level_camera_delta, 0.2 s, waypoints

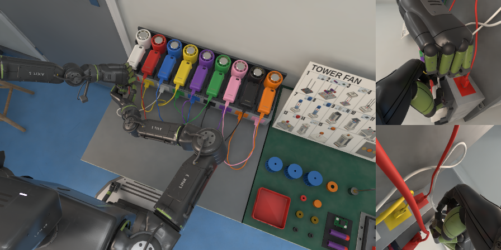R -229 869 472, 19 0 98, -88 44 17, 0, tips 18 40 106, 19 50 108, 7 45 63, -10 43 56, -22 42 51. L -225 853 510, 32 61 72, -92 3 38, 2, tips 19 -35 106, 18 -58 107, 7 -45 62, -10 -43 56, -22 -42 51. Base. Camera 951, 1 95 32, 100 -1 0

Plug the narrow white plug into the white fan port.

R499500501500500500500t501506497i501494497r500500500l500500500 L500500507501499500498t501478486i505520486m500501501r500500500l500500500 B500500500
